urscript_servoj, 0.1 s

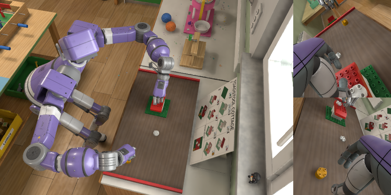R joints 95 84 -53 99 118 -75 -53, 459 -362 130, 0 0 -100, 43 90 0, 44, tips 15 17 124, 24 76 125, 6 76 125, -10 40 66. L joints 119 36 -82 92 109 -63 -39, 528 18 102, 0 -4 -100, 0 100 -4, 13, tips 18 -27 106, 17 -67 108, 6 -44 71, -10 -42 62. Torso joints 292. Base. Camera 664 -801 1290, -13 56 -81, 97 24 0
servoj([1.6618, 1.4727, -0.9262, 1.7225, 2.0523, -1.3037, -0.9327]) # right
rq_move(138) # right
set_thumb([0.015, 0.017, 0.124]) # right
set_index([0.024, 0.076, 0.125]) # right
set_middle([0.006, 0.076, 0.125]) # right
set_ring([-0.010, 0.040, 0.066]) # right
servoj([2.0751, 0.6204, -1.4384, 1.6043, 1.8998, -1.0915, -0.6812]) # left
rq_move(220) # left
set_thumb([0.018, -0.027, 0.106]) # left
set_index([0.017, -0.067, 0.108]) # left
set_middle([0.006, -0.044, 0.071]) # left
set_ring([-0.010, -0.042, 0.062]) # left
set_torso([0.292])
set_base([0.000, 0.000, 0.0000])

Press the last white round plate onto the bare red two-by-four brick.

servoj([1.6619, 1.4729, -0.9261, 1.7222, 2.0531, -1.3037, -0.9332]) # right
rq_move(137) # right
servoj([2.1096, 0.4932, -1.4912, 1.5389, 1.8472, -1.0153, -0.5530]) # left
set_thumb([0.017, -0.027, 0.106]) # left
set_middle([0.006, -0.043, 0.073]) # left
set_ring([-0.010, -0.041, 0.065]) # left
set_base([0.000, 0.000, -0.0001])
